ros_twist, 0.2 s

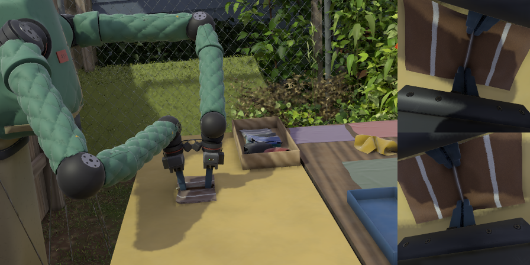R 539 -153 15, 15 1 -99, 4 -100 0, 2. L 626 -148 16, -15 -1 -99, -5 100 0, 3. Base. Camera 710 -1861 679, -6 96 -27, 100 4 -8

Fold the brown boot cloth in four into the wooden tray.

right_twist: {linear: {x: 0.000, y: -0.001, z: -0.005}, angular: {x: 0.00, y: 0.00, z: 0.00}}
right_gripper: {position: 0.004}
left_twist: {linear: {x: 0.000, y: 0.000, z: 0.000}, angular: {x: 0.00, y: 0.00, z: 0.00}}
left_gripper: {position: 0.000}
cmd_vel: {linear: {x: 0.000, y: 0.000}, angular: {z: 0.00}}
